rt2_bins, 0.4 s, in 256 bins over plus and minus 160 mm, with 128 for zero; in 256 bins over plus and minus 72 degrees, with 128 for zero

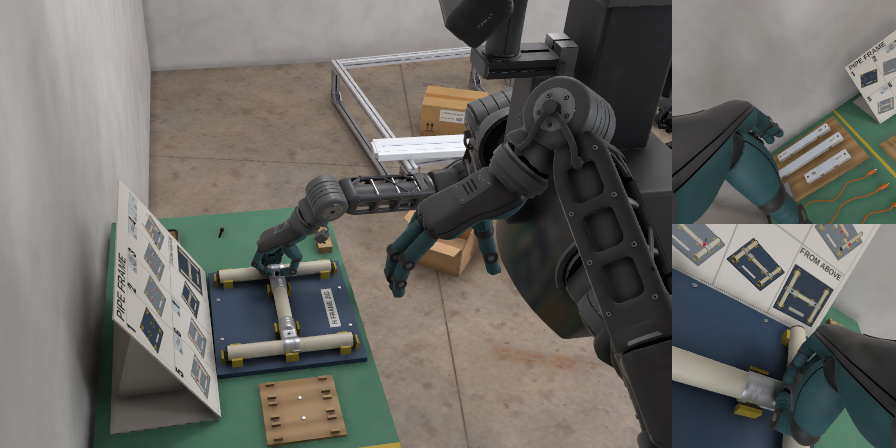R 428 -385 797, -1 -1 -100, 97 -23 -1, 4, tips 17 33 106, 18 60 108, 7 44 64, -10 42 57. L 292 246 1296, 0 0 -100, -100 0 0, 96, tips 15 12 123, 21 -106 124, 4 -106 125, -13 -107 122. Base. Camera 544 908 1848, -15 -80 -58, -99 17 2

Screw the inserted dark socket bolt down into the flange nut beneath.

0 129 129 128 128 128 202 244 128 128 129 128 128 128 128 128 132 128 127 132 128 128 128 128 128 128 0 128 128 128 128 128 128 128 128 128 128 128 128 128 128 128
